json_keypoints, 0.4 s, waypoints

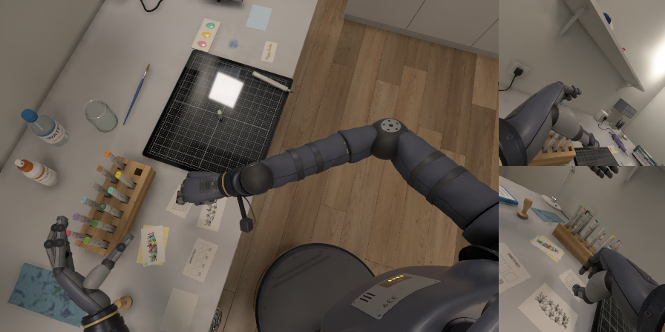R 489 260 54, 15 34 -93, 38 85 38, 12, tips 15 28 124, 16 67 125, 7 43 74, -10 40 66, -21 39 59. L 453 424 286, 78 -62 -9, -62 -74 -28, 96, tips 15 12 123, 21 -106 124, 4 -106 125, -13 -107 122, -28 -104 102. Camera 264 215 881, 28 -16 -95, -45 -89 2
{"right": {"points": [470.9, 218.6, 164.9, 483.0, 246.3, 47.6, 495.2, 273.5, 59.7], "thumb": [15.3, 27.9, 123.9], "index": [15.6, 66.7, 125.0], "middle": [6.6, 43.5, 73.9], "ring": [-9.8, 40.1, 66.2], "little": [-21.2, 39.4, 59.3]}, "left": {"points": [360.0, 498.5, 296.8, 417.5, 381.3, 270.1, 489.3, 466.5, 302.3], "thumb": [15.0, 12.0, 123.1], "index": [21.1, -105.6, 124.2], "middle": [4.0, -106.2, 125.3], "ring": [-12.6, -106.9, 121.5], "little": [-28.1, -104.4, 102.2]}}

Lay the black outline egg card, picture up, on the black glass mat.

{"right": {"points": [469.5, 221.1, 131.7, 481.5, 248.9, 14.5, 493.6, 275.9, 26.5], "thumb": [15.4, 28.5, 123.9], "index": [15.6, 66.8, 125.0], "middle": [6.6, 43.5, 74.0], "ring": [-9.9, 40.2, 65.7], "little": [-21.0, 39.3, 59.3]}}
